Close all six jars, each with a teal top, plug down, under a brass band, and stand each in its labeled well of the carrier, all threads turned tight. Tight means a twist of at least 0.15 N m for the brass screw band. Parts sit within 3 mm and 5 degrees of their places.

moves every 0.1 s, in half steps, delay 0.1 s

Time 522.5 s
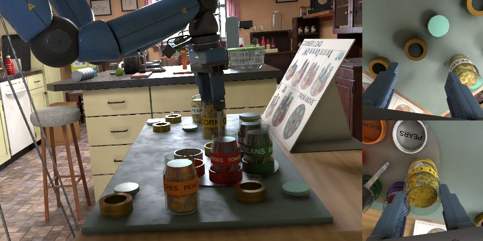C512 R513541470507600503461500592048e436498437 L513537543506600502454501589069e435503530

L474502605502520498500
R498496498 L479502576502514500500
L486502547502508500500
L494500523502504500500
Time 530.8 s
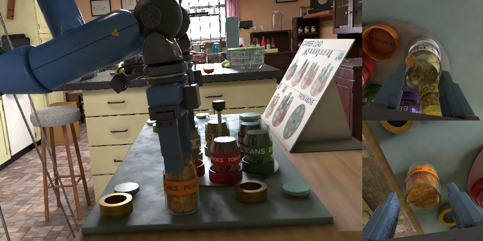C512 R493551400508600499519500598066e411508416 L497550460508600501490500600056e428503506

hold
hold
hold
R498494500500500500492 L500494500
R498484500 L498480500
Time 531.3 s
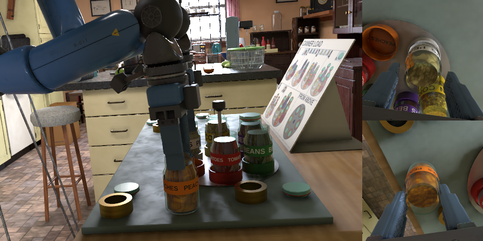C512 R493551400508600499519500598048e411508416 L497550460508600501490500600066e428503506

R501472508 L496456504500498500500
R505460530 L495422513500496500500
R505458556500498500500 L493408535498492498500
R506470582500496500500 L485426570491488489500
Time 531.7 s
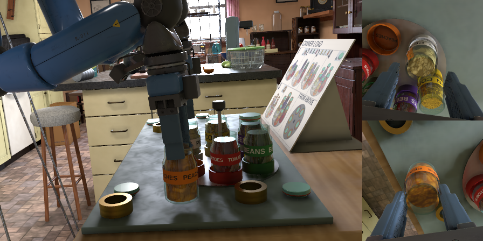C512 R493546402508600499519500598048e412508416 L496540461508600501489500599066e428502506

R505484596 L477462601489488485500
R508488602500498500500 L471498617495486492500
R507490598500496500500 L467522624502486502500
R506492588 L468534624505486508500
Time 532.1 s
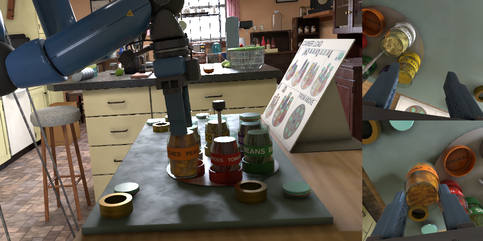C512 R494541422508600498517500599048e414508420 L492530480516599496480507598066e419507516

R507494572 L467536622505486510500
R505494550502498500500 L467536620503486510500
R503496528 L465536620503488510500
R499496512 L465534622503488512500
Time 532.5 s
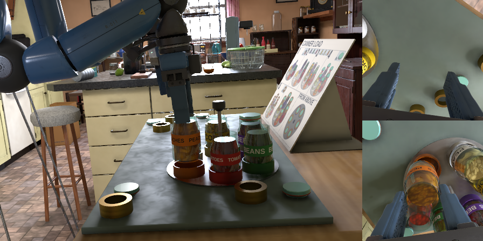C512 R496540438508600499515500599048e417507423 L485538507510600499470504595066e407510525

L465534622503486512500
L465536622503486508500
L467536620500486504500
L467536620500486502500
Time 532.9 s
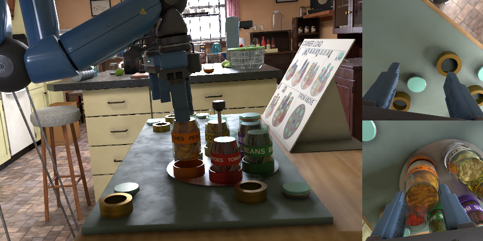C512 R496540440508600499515500599048e417507424 L478545533502600500461501592066e400510527

L467536620500486502500
L469532613502488502500
R500498500 L475528599502490502500
L483520570502492502500
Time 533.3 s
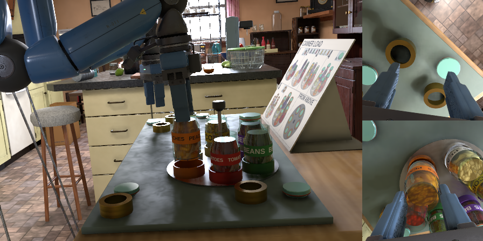C512 R496540439508600499515500599048e417507424 L471552559501600499452501588066e399510527

L488512541
L494506519502498502500
hold
hold
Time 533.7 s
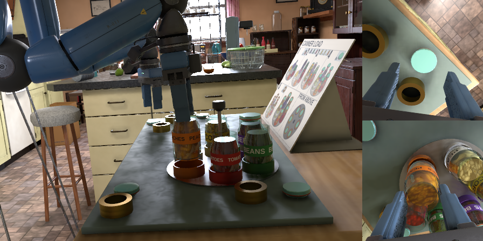C512 R496540439508600499515500599048e417507424 L469556569500600499448500586066e401510528

hold
R500508500 L498512500
R502518500 L498526500500498498500
R502528500 L496542498
